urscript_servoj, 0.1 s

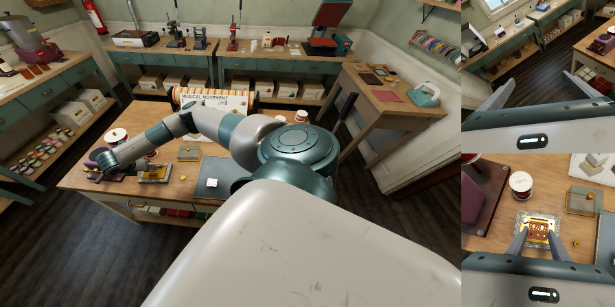R joints 67 26 -91 87 -135 94 123, 682 -226 100, 26 -42 -87, -85 -53 0, 53. L joints -24 71 77 142 -96 93 24, 412 507 556, 81 4 -58, -7 -99 -16, 128. Torso joints 931. Base. Head -59 51. Camera 94 -63 770, 32 -54 -78, -86 -51 0
servoj([1.1720, 0.4553, -1.5956, 1.5157, -2.3557, 1.6323, 2.1516]) # right
rq_move(149) # right
servoj([-0.4145, 1.2354, 1.3420, 2.4856, -1.6692, 1.6256, 0.4170]) # left
rq_move(0) # left
set_torso([0.931])
set_base([0.000, 0.000, 0.0000])
set_head([-1.0331, 0.8922])

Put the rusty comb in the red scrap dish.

servoj([1.1703, 0.4695, -1.5948, 1.5344, -2.3579, 1.6358, 2.1606]) # right
rq_move(172) # right
set_base([0.000, 0.000, -0.0002])
set_head([-1.0307, 0.8927])
